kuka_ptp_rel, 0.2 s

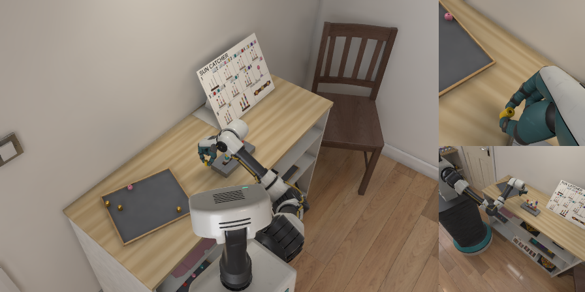R joints 26 46 102 55 -82 6, 529 -406 906, -2 14 -99, 99 12 0, 2, tips 15 34 124, 16 59 125, 7 44 65, -10 41 58, -22 41 53. Torso joints 287. Base. Camera -227 303 2063, 48 -50 -72, -72 -70 0

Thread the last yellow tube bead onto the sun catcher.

PTP_REL {A1 5.16, A2 4.23, A3 -8.13, A4 8.64, A5 -1.97, A6 -10.87}
GRIP(0.1)
SET_ring({ring_x 0.1, ring_y 0.8, ring_z -1.5})
SET_little({little_x -0.2, little_y 0.5, little_z -1.3})
